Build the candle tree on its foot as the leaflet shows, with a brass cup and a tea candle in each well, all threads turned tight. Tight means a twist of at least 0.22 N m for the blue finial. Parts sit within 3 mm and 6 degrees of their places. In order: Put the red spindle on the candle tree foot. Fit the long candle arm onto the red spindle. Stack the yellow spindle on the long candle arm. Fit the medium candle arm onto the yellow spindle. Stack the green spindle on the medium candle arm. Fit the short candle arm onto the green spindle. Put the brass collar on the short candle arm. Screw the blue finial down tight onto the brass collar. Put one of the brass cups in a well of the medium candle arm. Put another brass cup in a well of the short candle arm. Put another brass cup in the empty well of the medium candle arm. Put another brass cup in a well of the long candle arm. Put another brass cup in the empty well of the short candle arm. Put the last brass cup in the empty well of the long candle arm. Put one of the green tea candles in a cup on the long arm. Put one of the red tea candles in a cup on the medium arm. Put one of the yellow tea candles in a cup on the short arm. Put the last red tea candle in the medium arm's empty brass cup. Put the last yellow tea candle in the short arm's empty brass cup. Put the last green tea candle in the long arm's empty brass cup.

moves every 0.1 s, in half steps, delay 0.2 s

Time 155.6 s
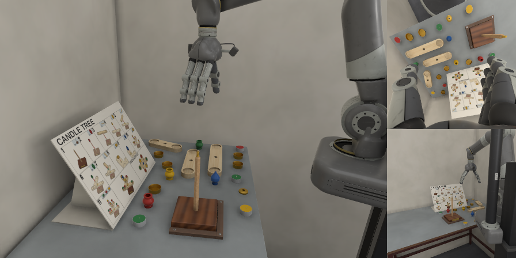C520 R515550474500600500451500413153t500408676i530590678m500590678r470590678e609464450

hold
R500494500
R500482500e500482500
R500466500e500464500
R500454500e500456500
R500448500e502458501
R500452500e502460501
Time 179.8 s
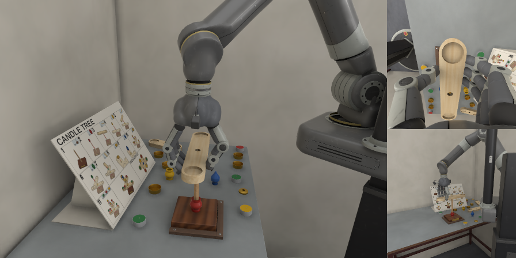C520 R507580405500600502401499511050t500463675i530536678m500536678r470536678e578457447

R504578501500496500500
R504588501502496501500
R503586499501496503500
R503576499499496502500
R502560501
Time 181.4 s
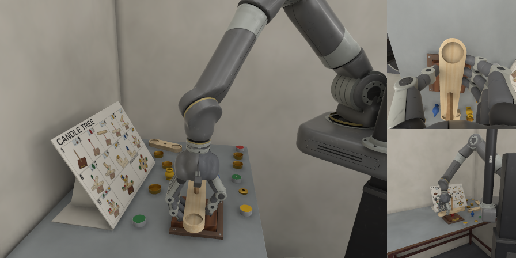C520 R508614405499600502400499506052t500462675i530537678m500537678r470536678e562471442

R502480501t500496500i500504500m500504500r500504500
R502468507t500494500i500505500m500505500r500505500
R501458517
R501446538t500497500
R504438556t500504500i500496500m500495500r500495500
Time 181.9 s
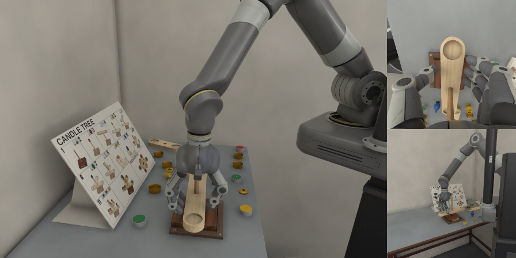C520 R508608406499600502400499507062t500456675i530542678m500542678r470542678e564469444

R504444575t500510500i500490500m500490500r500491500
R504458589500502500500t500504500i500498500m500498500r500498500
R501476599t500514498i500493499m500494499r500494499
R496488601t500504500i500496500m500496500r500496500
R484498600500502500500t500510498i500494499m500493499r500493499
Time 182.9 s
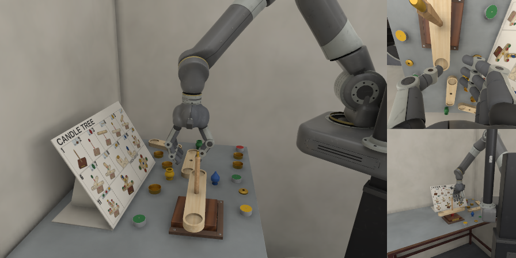C520 R502597452498600501400498509039t500469675i530532677m500531678r470532678e575460465

R454542580499502502500
R457548577499502502500
R461554565
R467556553501502503500
R478548531
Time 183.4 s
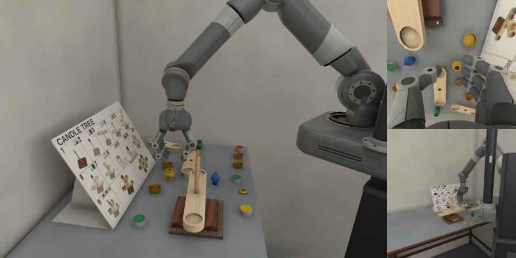C520 R489609474498600500401498511044t500466676i530533678m500532678r470533678e564472477

R490536512
R497518503
R500504500
hold
hold
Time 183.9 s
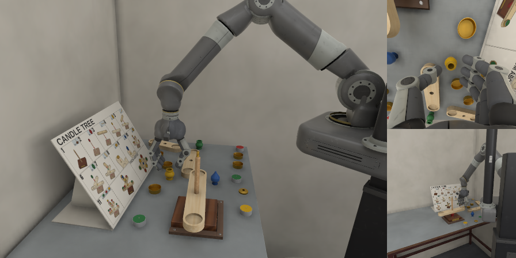C520 R485618480498600500401498512044t500465676i530533678m500532678r470533678e558481481

hold
R500514500
R500530500t500504500i500496500m500496500r500495500
R501532498t500512500i500488500m500488500r500488500
R501524498t500507498i500496499m500497499r500496499
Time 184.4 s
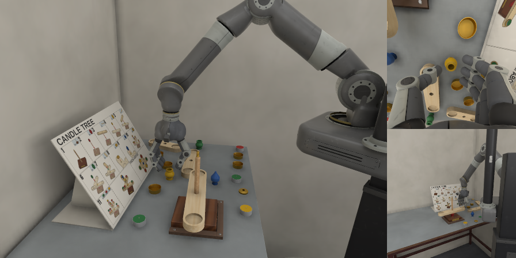C520 R485621480497600501401497512044t500466676i530532678m500532678r470533678e557481481

R500514500t500502500i500498500m500498500r500497500
Rt500502500i500499500m500499500r500499500
Rt500511497i500493499m500493499r500492499
R502498501t500502500i500497500m500498500r500497500
hold
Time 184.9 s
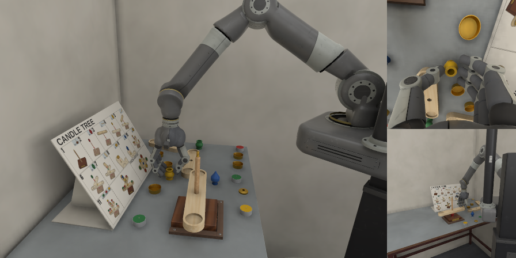C520 R485625479497600501401497512029t500473675i530526678m500526678r470525678e555485481

Rt500501500i500500499m500498500r500500499
Rt500504499i500498499m500497499r500498499
Rt500505498
R500496500t500505499i500498500m500496499r500498500
R501478498t500505499i500498500r500498500
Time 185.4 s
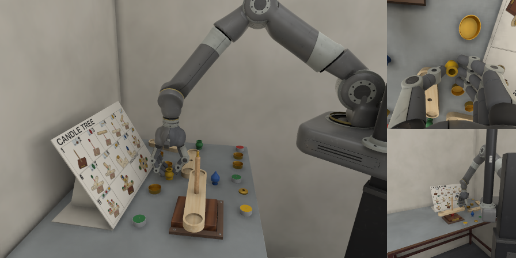C520 R485625479497600501401497512024t500477675i530521677m500524678r470521677e555484481

R501456496t500505499i500498500m500495499r500498500
R509434484t500506498i500497499m500493498r500497499
R516420467t500507498m500492498
R522416450t500507498i500497500m500491498r500497500
R527420439t500508498i500498500r500498500
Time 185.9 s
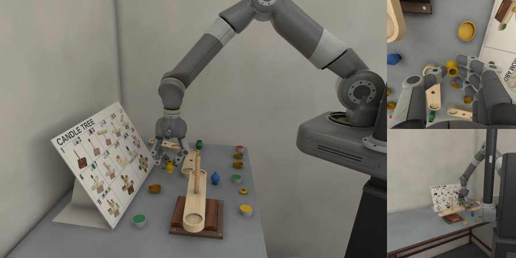C520 R486614477497600500401497512022t500479674i530518676m500524678r470518677e559479480

R528422435t500508497i500498500m500489497r500497500
R530424432498502499500t500509497i500497499m500488497r500497499e547454471
R530426430m500489497e549458471
R533430428501502498500t500505499i500500501m500491498r500501500e546462466
R532434424501502498500t500502500i500503501m500492498r500503501
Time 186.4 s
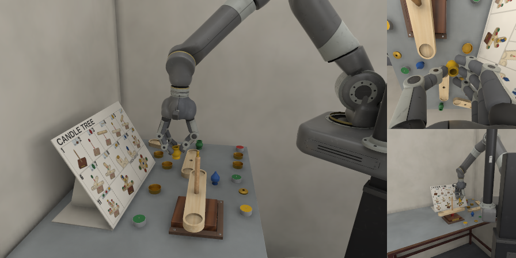C520 R493592459496600500401496513021t500481674i530515676m500525679r470514676e572463471

R532436422500502500500t500500501m500493498
R534436423t500499500i500503501r500503501
R532436422i500503501m500495499r500503501
R532442424499502497500
R530450432t500501500
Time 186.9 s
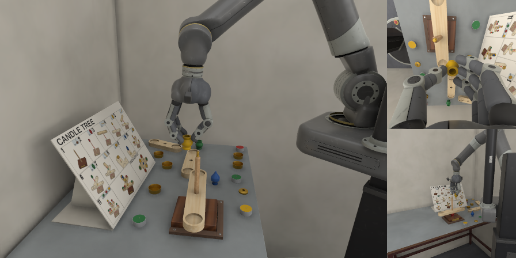C520 R503573438495600501401495514023t500478676i530518677m500524678r470517677e586453461

R523466446500502500500
R516486461500504500500
R508508480500502500500m500497499
R502522494i500501500
R500518500
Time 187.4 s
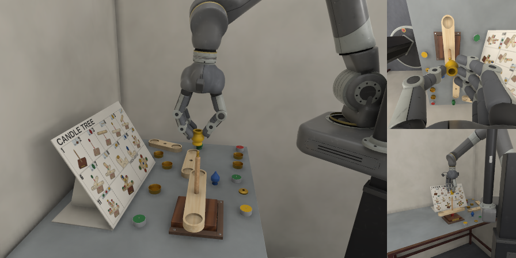C520 R509564423495600501401495517023t500477676i530519678m500523678r470518677e594449455

Rt500501499r500501500
Rm500498499
hold
Rt500503499m500497499
Rt500506499i500498500m500496499r500498500
Rt500508497i500497499m500494498r500497499
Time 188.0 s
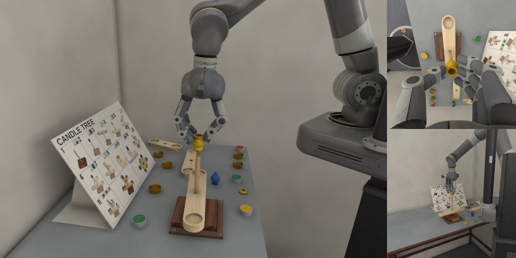C520 R509567423496600501401495516024t500476676i530520678m500523678r470519677e592450455

Rt500509497i500496499m500493498r500496499
Rt500506498i500498499m500494498r500498499
Rt500503499i500501500r500500501
R500502500t500501500i500502501m500495499r500502501
R503514499t500500501
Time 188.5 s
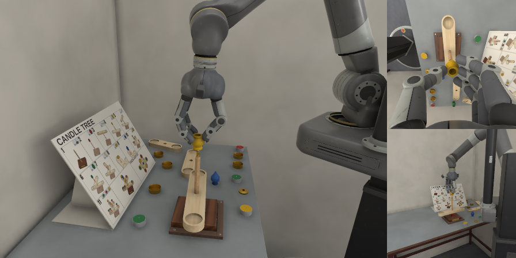C520 R509567423495600501401495516022t500479675i530517677m500524678r470516677e592450455

R503526499498500499500i500502501m500496499r500502500
R503530499
R502530501t500501499
R502530501
R500534500
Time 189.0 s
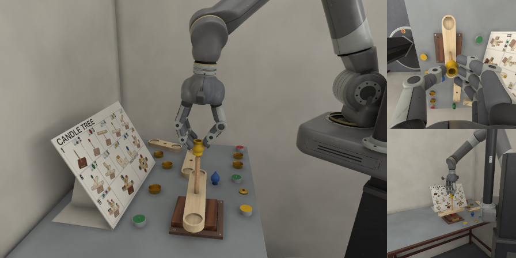C520 R509572423496600500401496516023t500477676i530519678m500523678r470518678e590451455

R500550500
R500568500
R500578500t500503499m500496499
R500578500t500504499i500499500r500499500
R502568501
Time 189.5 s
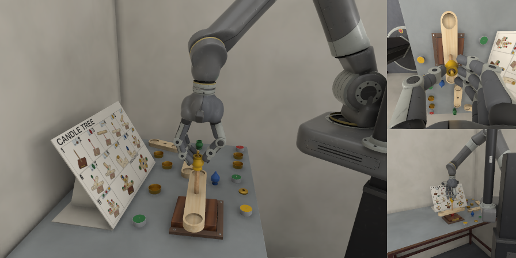C520 R509585423496600500401496516023t500477676i530520678m500523678r470519677e583455455

R502552501
R502534501
R500522500t500502500i500501500
R500510500t500501500m500497499r500501500
hold
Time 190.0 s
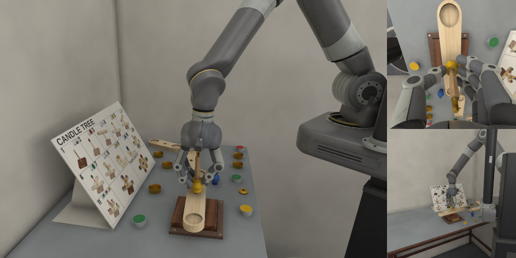C520 R510602423496600500401496516023t500478676i530519678m500523678r470518677e573461454

hold
Rt500501500m500498500
Rt500501500m500499500r500499500
Rt500498500i500501500m500501500r500501500
Rt500497500i500503500m500503500r500503500
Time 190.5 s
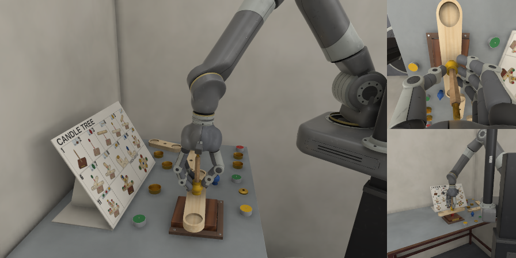C520 R510603423496600500401496516023t500477676i530520678m500523678r470519677e572461454

R500492500t500495500i500505500m500504500r500505500
R499482502t500493500i500509500m500507500r500509500
R500476506t500494500m500504499r500508500
R499478516
R492486539501500498500
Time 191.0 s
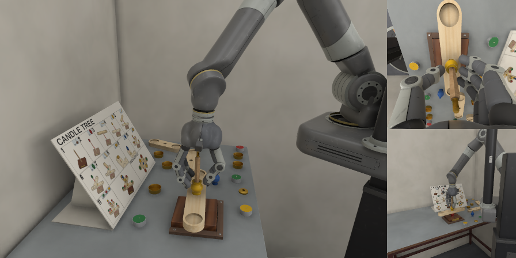C520 R509600423496600500401496516035t500471676i530526678m500529679r470525677e573460454

R485492562t500496500i500504500m500503500r500504501
R480494584499498497500t500488499i500512500m500511500r500512500
R480494598t500484499i500516500m500515500r500516500
R484498606501498498500t500487500
R490502608t500492500
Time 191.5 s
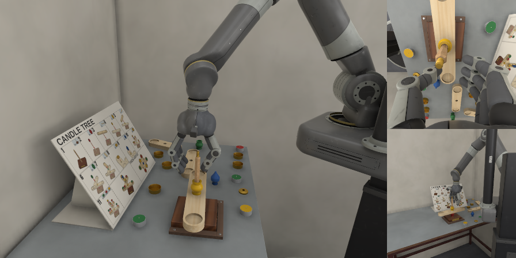C520 R506597439497600500401497515050t500463676i530536678m500536678r470535678e576459460

R496508608r500503500
R500514607501498498500
R504520604
R504526602
R503534599500498500500
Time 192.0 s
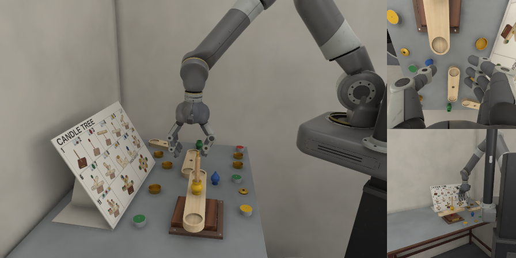C520 R504599469498600500401498514069t500453676i530545678m500545678r470545678e576461473

R501542599501498498500
R502550595
R499554590
R502556582
R501554571500498500500
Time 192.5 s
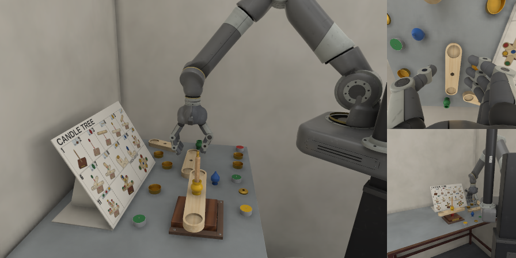C520 R505611496500600500401500512069t500453676i530545678m500545678r470545678e573468487

R500546546e487536536
R500536521502500501500e490524520
R500518506
hold
R500500500
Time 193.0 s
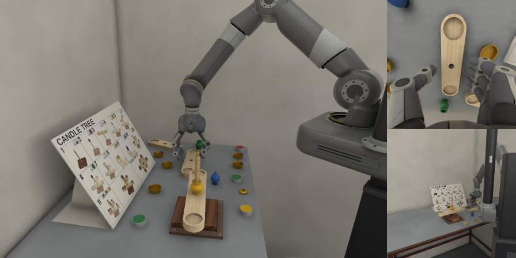C520 R505623509501600499401501512069t500453676i530546678m500545678r470545678e569479498

hold
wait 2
R500516500
R500532500t500504500i500496500m500496500r500496500
R500536500t500505500i500490500m500495500r500495500
R502528501t500505500i500495500
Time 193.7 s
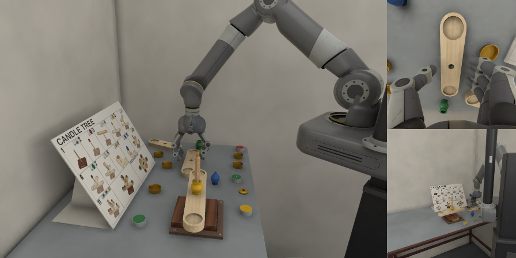C520 R505625509500600500401500512069t500453676i530546678m500545678r470545678e568480498

R503514499t500505500i500495500m500495500r500495500
Rt500505500i500496500m500495500r500495500
Rt500505500m500495500r500495500
Rt500507499i500496500
Rt500516496i500492498m500493498r500493498
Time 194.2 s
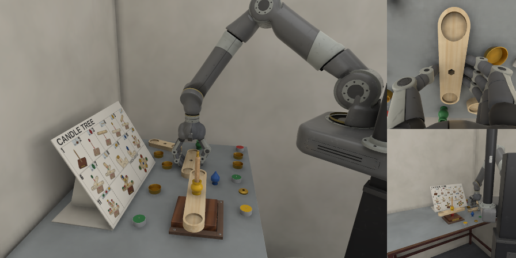C520 R505631509500600500401500512057t500459676i530538678m500539678r470539678e565484499

Rt500524493i500487497m500489497r500489497
Rt500520494i500489497m500490498r500490498
Rt500519495i500488498m500490498r500489498
R500496500t500516497i500490499m500491499r500491499
R500478500t500515497
R499456496500498500500t500514497i500491498m500492499r500492499
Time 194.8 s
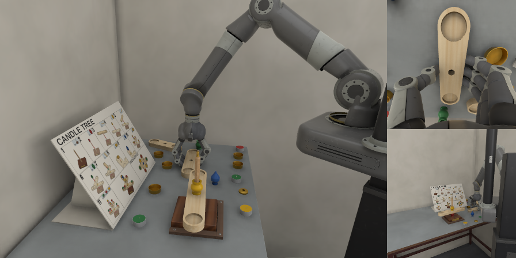C520 R505631509500600500401500512051t500462675i530536678m500536677r470536677e565484499

R501432482500492500500t500513497i500492498m500493499r500493499
R502418465500486500500t500512498i500493499m500494499r500494499
R504416445500478500500t500510498i500494499m500495499
R505422430500472500500r500495499
R505428422501470498500t500509498
